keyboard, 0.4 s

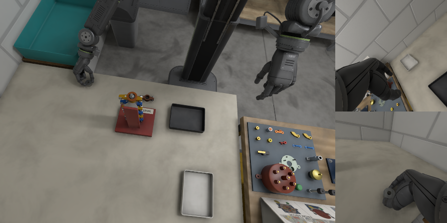R -300 734 447, 28 86 -42, -83 0 -56, 14, tips 13 21 104, 13 57 105, 5 37 60, -8 34 53, -18 33 48. L 297 388 247, 0 100 0, 11 0 99, 26, tips 12 -13 105, 13 -65 105, 5 -37 62, -9 -34 56, -18 -33 50. Base. Camera 748, 10 91 39, 99 -11 0

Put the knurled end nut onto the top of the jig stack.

R> d4 r40 s4 q1 x14 thumb 0 1 0 index 0 -2 0 middle 0 0 -3 ring 0 0 -1 little 1 1 -3
